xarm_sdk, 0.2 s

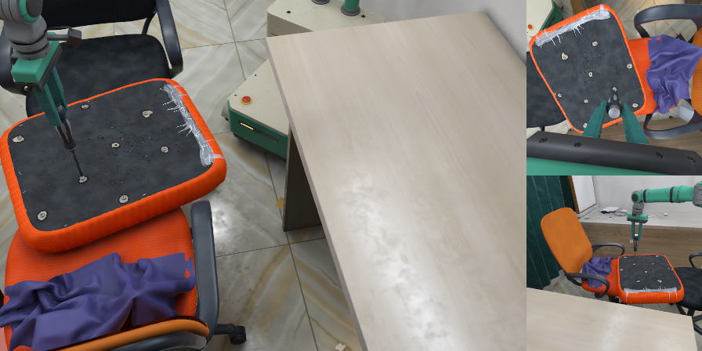R 862 -34 868, 4 0 -100, 87 49 3, 35. Camera 1284 775 1684, -51 -33 -79, -55 83 1
arm.set_servo_cartesian([862.0, -34.2, 868.3, 178.3, 1.2, 119.5])
arm.set_gripper_position(231)

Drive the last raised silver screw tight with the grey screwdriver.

arm.set_servo_cartesian([862.0, -34.3, 869.2, 178.9, 1.6, 147.5])
arm.set_gripper_position(170)
